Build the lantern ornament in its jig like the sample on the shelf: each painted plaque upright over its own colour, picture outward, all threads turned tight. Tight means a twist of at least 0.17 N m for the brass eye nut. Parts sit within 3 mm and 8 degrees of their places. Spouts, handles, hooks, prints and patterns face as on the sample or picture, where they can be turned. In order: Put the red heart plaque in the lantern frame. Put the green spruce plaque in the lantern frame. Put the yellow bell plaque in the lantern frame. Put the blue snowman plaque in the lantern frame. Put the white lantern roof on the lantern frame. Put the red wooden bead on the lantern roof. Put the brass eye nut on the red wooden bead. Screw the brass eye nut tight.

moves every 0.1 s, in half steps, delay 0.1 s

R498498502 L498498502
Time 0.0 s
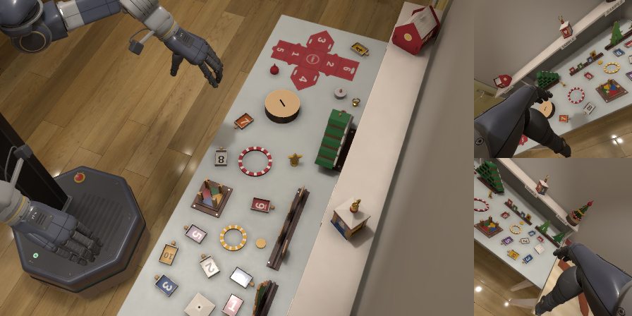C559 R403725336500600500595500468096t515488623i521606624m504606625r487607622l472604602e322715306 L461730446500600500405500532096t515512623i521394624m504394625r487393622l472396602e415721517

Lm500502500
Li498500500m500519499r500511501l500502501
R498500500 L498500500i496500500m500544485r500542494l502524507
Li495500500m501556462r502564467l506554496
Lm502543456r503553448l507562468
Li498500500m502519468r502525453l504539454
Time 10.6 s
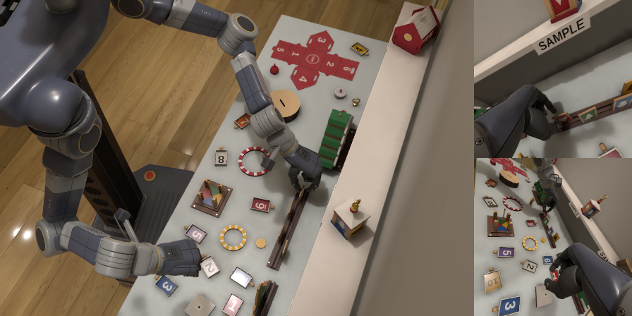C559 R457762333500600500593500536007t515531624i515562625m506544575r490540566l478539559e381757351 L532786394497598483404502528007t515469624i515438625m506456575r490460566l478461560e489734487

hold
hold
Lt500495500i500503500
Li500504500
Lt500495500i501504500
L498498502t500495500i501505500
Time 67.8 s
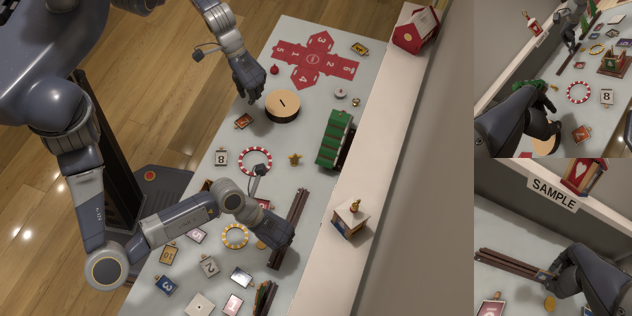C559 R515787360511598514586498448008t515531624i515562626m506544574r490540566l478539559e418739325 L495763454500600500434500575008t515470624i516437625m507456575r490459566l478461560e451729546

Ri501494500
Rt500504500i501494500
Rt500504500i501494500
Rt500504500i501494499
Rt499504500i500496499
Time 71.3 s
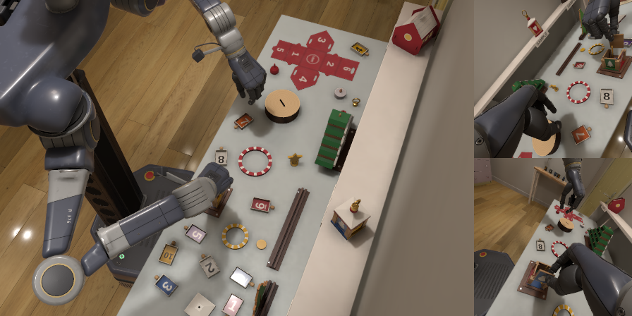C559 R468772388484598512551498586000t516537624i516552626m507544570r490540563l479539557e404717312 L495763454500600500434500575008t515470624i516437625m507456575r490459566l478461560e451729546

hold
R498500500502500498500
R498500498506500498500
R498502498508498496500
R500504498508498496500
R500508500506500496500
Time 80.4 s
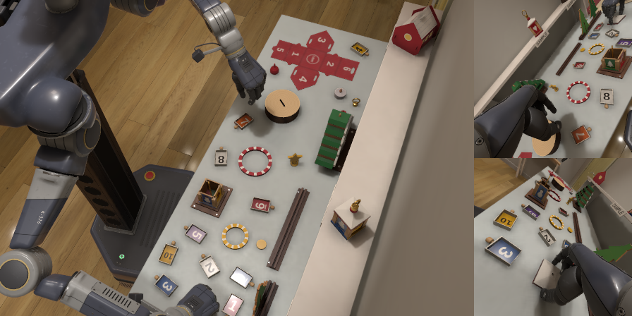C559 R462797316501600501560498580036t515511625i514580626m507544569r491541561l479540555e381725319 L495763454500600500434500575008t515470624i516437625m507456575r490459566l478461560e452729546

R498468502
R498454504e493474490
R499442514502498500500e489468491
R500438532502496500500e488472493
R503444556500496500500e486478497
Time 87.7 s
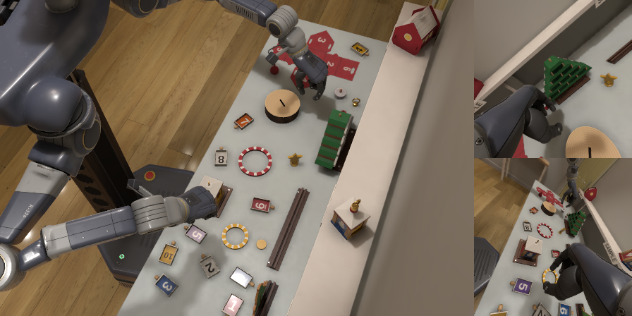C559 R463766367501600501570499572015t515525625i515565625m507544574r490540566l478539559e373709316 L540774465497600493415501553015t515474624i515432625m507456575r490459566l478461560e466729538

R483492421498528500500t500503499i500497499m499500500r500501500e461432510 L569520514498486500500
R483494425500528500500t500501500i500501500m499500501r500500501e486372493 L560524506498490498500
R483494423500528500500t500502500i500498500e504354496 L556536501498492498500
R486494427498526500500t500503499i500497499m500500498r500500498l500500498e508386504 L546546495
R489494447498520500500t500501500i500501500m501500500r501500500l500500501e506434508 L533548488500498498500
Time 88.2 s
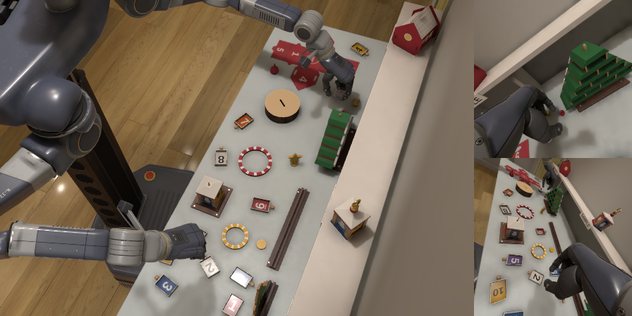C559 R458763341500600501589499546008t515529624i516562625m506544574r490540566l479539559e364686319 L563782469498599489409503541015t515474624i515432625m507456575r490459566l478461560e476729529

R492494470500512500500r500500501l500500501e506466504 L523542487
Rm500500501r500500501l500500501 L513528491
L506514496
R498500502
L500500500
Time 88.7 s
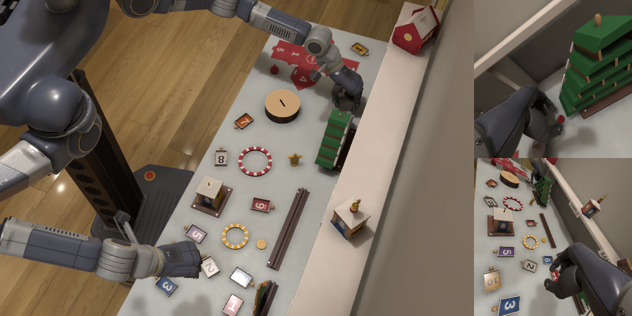C559 R457763333500600500593500536008t515530624i516562625m506544574r490540566l479539560e365677321 L570792466499599489409503540015t515474624i515432625m507456575r490459566l478461560e480731521

hold
hold
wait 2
R498500504 L496498502
hold
L498498502
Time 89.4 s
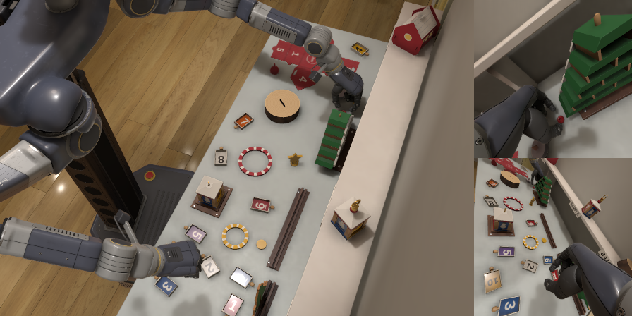C559 R457763333500600500593500536008t515530624i516562625m506544574r490540566l479539560e365677321 L570792466499599489409503540015t515474624i515432625m507456575r490459566l478461560e480731521

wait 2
L498504500
L498512500
L498520498
L500522498500498500500
L500518498
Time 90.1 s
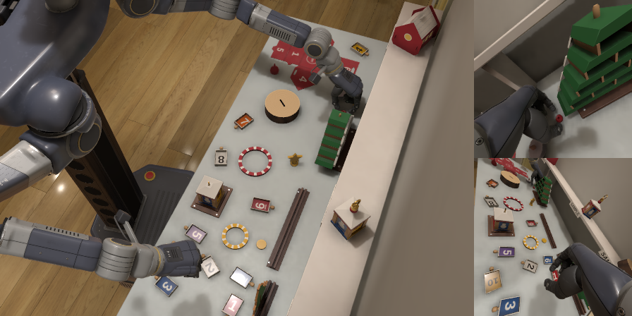C559 R457763333500600500593500536008t515530624i516562625m506544574r490540566l479539560e365677320 L570794466499599489409503540015t515474624i515432625m507456575r490459566l478461560e479732520

L498512500
hold
hold
Lt500496500i500504500
Lt500496500
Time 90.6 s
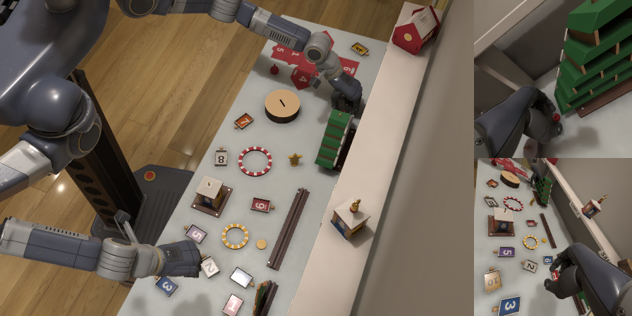C559 R457763333500600500593500536008t515530624i516562625m506544574r490540566l479539560e365677321 L570797465499599489408503540015t515474624i515432625m507456575r490459566l478461560e479733519

Lt500496500i500504500
Lt500496500i500505500
Lt500496500
Lt500496500i500505500
Lt500495500i500505500
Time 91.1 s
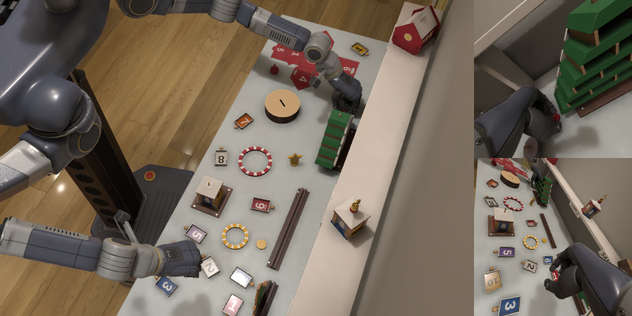C559 R457763333500600500593500536008t515530624i516562625m506544574r490540566l479539560e365677320 L570797465499599489408503540008t515470624i515438626m507456575r490459566l478461560e479733519

Lt500498499i500502499
Lt500497499i500502499m500500498r500500499l501500499
Lm500500497r500500498l501500498
Lt500496499i500503499
Lm500500498r500500498l500500498
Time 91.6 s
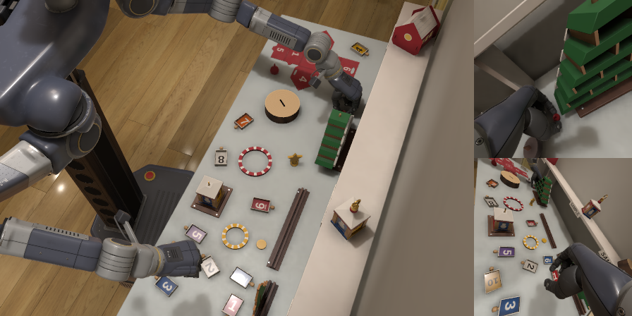C559 R457763333500600500593500536008t515530624i516562625m506544574r490540566l479539560e365677320 L570797465499599489408503540007t515470624i515440625m507456573r490459564l479461558e479733519

hold
hold
L500494500
L498486502
L496470506
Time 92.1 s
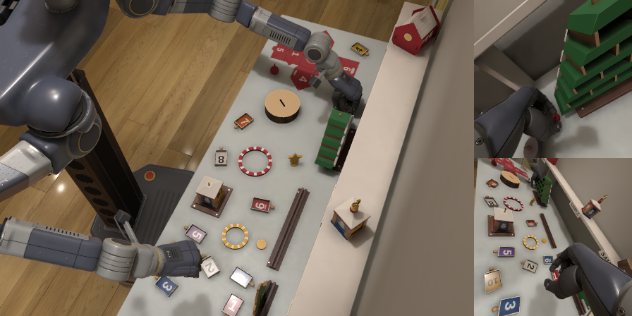C559 R457763333500600500593500536008t515530624i516562625m506544574r490540566l479539560e365677320 L570797465499599489408503540006t515469624i516440625m507456571r490459563l479461557e480733519

L489458511
L475446514e488484539
L459440517
L439440518
L423442515
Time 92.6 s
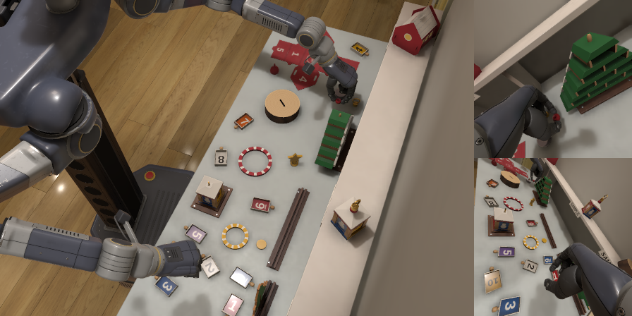C559 R457763333500600500593500536008t515530624i516562625m506544574r490540566l479539560e365677321 L563784468499599490408504540006t514469624i516440625m507456571r490459563l479461557e476730527

L414452499e456500541
L413464479e464502528
L415476457e477508511
L416484441502502502500
L420488431
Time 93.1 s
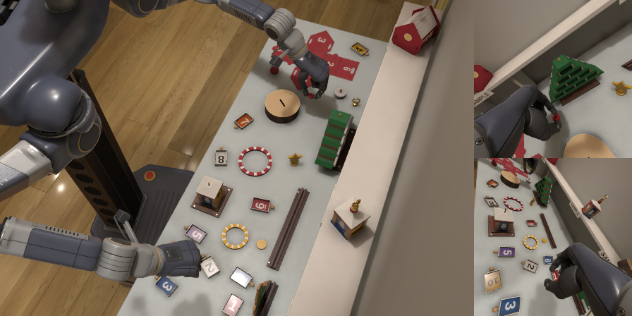C559 R457763333500600500593500536008t515530624i516562625m506544574r490540566l479539560e365677321 L540773463500599490408504540006t514469624i516440625m507456571r490459563l479461557e464731537

L421488427t501496500m500501499
L419488427e512520473
L420488429e518516469
L420490429502500500500e524518460
L419490427e529518450
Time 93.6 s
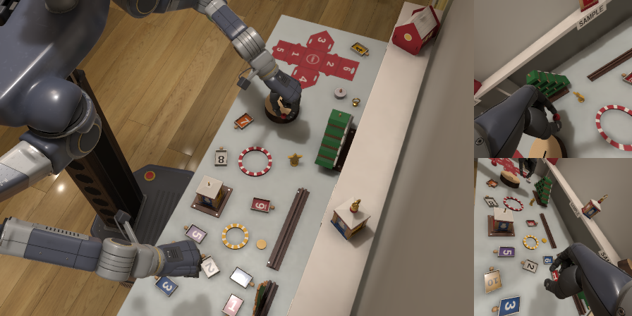C559 R457763333500600500593500536008t515530624i516562625m506544574r490540566l479539560e365677321 L519770442499600491408503540006t515469625i516440625m507457570r490459563l479461557e466737531

L421488429e533518442
L421490429e534516434
L420490429502502500500e535514424
L420488429e535512414
L421488429e532510406
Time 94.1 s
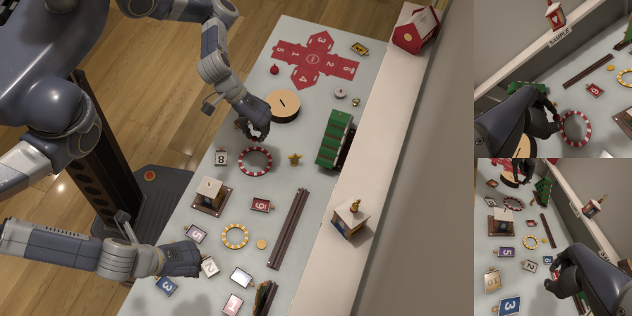C559 R457763333500600500593500536008t515530624i516562625m506544574r490540566l479539560e365677321 L497767422500600492409503541006t515469625i516440625m507457570r490459563l479461557e475741514

L421490429e526508398
L420494429e517504393
L420496429e507502391
L428502436e498500402
L439508446e489500419
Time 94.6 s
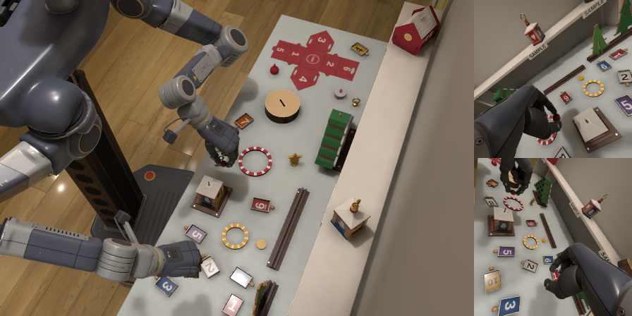C559 R457763333500600500593500536008t515530624i516562625m506544574r490540566l479539560e365677321 L476765401499600493409503540006t515469625i516440625m507457570r490459563l479461557e482743486

L456516463500502500500e489502449
L473522480
L488520495500500500500
L496514500
hold
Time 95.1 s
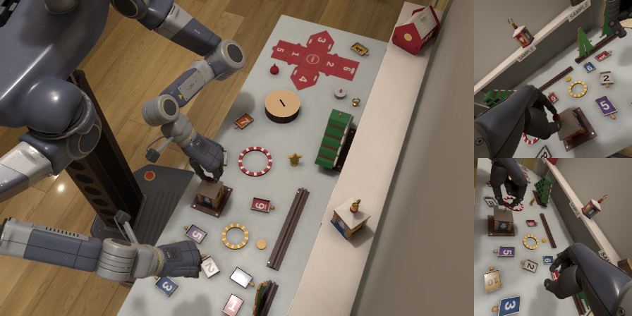C559 R457763333500600500593500536008t515530624i516562625m506544574r490540566l479539560e365677321 L468770394500600493409502541006t515469625i516440625m507457570r490459563l479461557e480744474

hold
hold
L498502504502500498500
R498498502 L498504504
L498506502502500500500
L498508502
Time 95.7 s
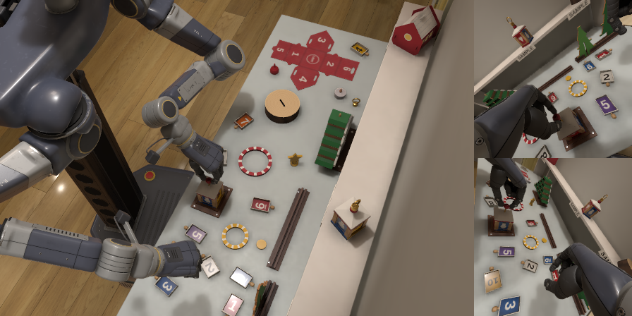C559 R457763333500600500593500536008t515530624i516562625m506544574r490540566l479539560e365677321 L468771394501600494409503541006t515469625i516440625m507457570r490459563l479461557e479745474

L498508502
L498506504
hold
hold
hold
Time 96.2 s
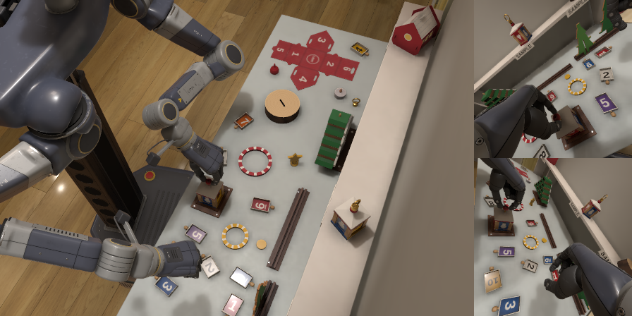C559 R457763333500600500593500536008t515530624i516562625m506544574r490540566l479539560e365677321 L468773394500600495409502541006t515469625i516440625m507457570r490459563l479461557e479745474

L498502500502500498500
L498506500
L498510500502500498500
L500512502504498498500
L498510502
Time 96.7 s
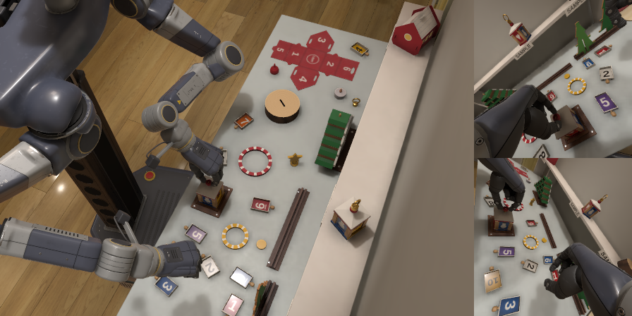C559 R457763333500600500593500536008t515530624i516562625m506544574r490540566l479539560e365677321 L468775394501600496409503541006t515469625i516440625m507457570r490459563l479461557e478745474

L498506502500500500500
hold
Lt500497499i500502500
Lt500499500i500501500
Lt500501500i500499500
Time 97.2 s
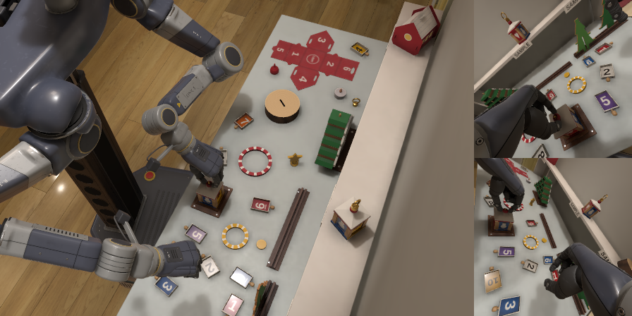C559 R457763333500600500593500536008t515530624i516562625m506544574r490540566l479539560e365677321 L468776394502600497409503540006t515469625i515439625m507457570r490459563l479461557e478746473

Lt500503500i500498499
Lt500504500i500497500
Lt500505500i499495500
Lm500500502r500500501l500500501
Lt501502500i500497500r500500502l500500502
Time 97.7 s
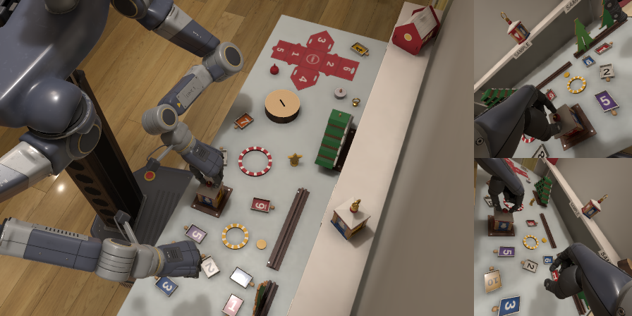C559 R457763333500600500593500536008t515530624i516562625m506544574r490540566l479539560e365677321 L468776394502600497409503540010t515472625i515437625m507457570r490459563l479461557e478746473

Lt500500499
Li500499500m499500502r500500502
Ll500500501
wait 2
L498490502
L500480504
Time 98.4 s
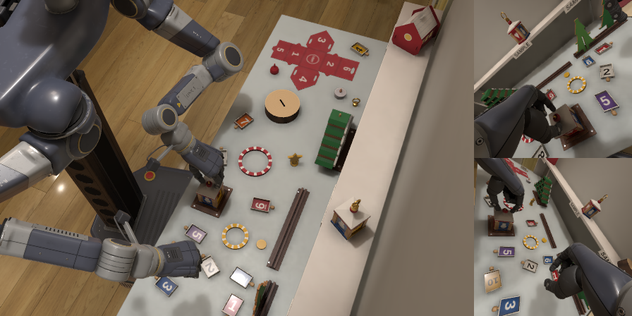C559 R457763333500600500593500536008t515530624i516562625m506544574r490540566l479539560e365677321 L468776394502600497409503540014t515474624i515433625m506457574r490459566l478461559e478746473

L507472510500498500500
L517466521498494500500e513488509
L535470540496490500500e514492533
L552480557496486502500e508500558
L564490570496482502500e501506578
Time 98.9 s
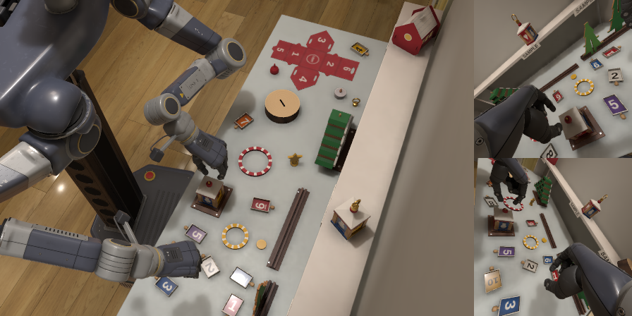C559 R457763333500600500593500536008t515530624i516562625m506544574r490540566l479539560e365677321 L472769398502600496407503536014t515474624i515433625m506457574r490459566l478461559e480744477

L571496576496478500500e493508587
L575502578494478500500e485508589
L575504578494478500500e479504589
L573504578494478500500e473502584
L573504578496478500500e471500576
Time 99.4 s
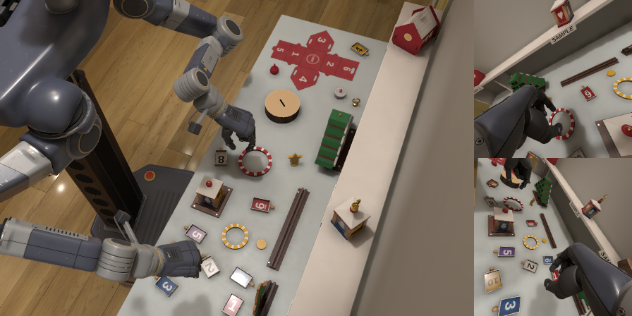C559 R457763333500600500593500536008t515530624i516562625m506544574r490540566l479539560e365677321 L492768418501600491402503517014t515474624i515433625m506457574r490459566l478461559e477746500

L575506580496478500500e468500570
L575506580494478500500e466498564
L575504578494478500500e467496556
L575504578494478498500e469496546
L575504578494478498500e472496540
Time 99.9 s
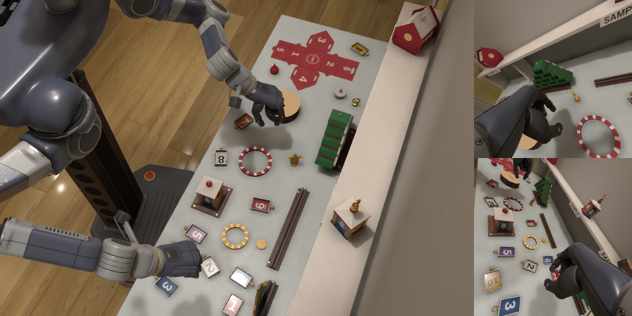C559 R457763333500600500593500536008t515530624i516562625m506544574r490540566l479539560e365677321 L510770437503599487400502499014t515474624i515433625m506457574r490459566l478461559e468745519

L573504578494478498500e476494532
L573504578496478498500e482494525
L575506576496478498500e487494519
L577508571494478498500e495492514
L578510565494478496500e502492508
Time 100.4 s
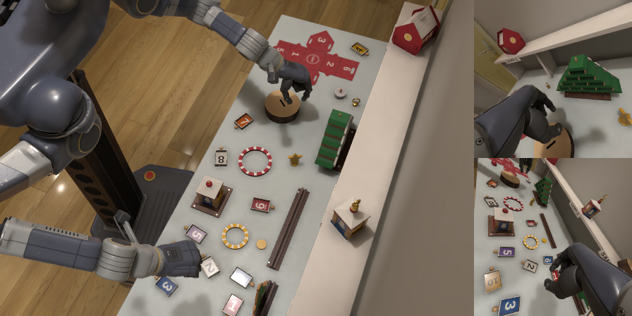C559 R457763333500600500593500536008t515530624i516562625m506544574r490540566l479539560e365677321 L533772461507598482403503476014t515474624i515433625m506457574r490459566l478461559e462744527

L584516557496478496500e514492497
L587524547496478496500e527490486
L590528537494478496500e535490480
L590530529496480496500e540488473
L583534519498484496500e542486467
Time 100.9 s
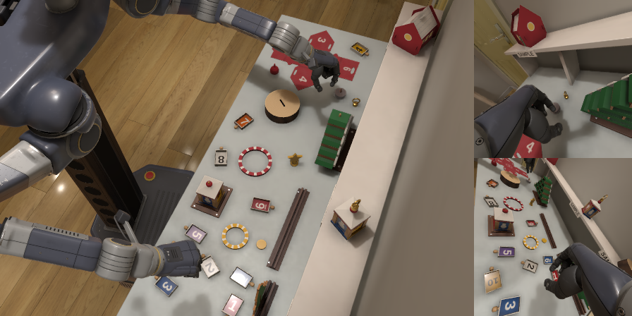C559 R457763333500600500593500536008t515530624i516562625m506544574r490540566l479539560e365677321 L557777476513597479410503456014t515474624i515433625m506457574r490459566l478461559e467741526

L573536508498488496500e540486463
L558536496e536488464
L545532487500498498500
L529524486500498498500
L515514491
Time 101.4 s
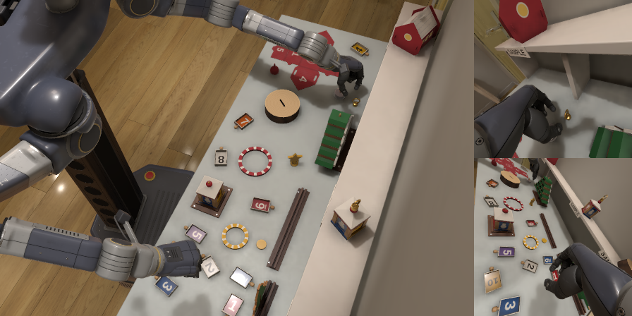C559 R457763333500600500593500536008t515530624i516562625m506544574r490540566l479539560e365677321 L576787478516596478415503448014t515474624i515433625m506457574r490459566l478461559e477737517

L506504496
L500500500
hold
hold
L500504498
